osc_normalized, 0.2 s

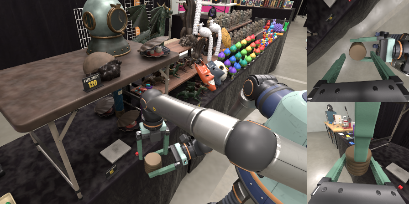R 481 -98 959, 95 17 -25, 17 -99 -3, 68. L 467 -102 1022, -1 1 -100, -99 -17 1, 80. Camera 501 352 1542, -6 -83 -55, -100 8 0

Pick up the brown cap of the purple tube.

[0.000, 0.000, 0.000, 0.000, 0.000, 0.000, -0.45, 0.001, 0.006, -0.102, 0.000, 0.000, 0.000, -1.00]
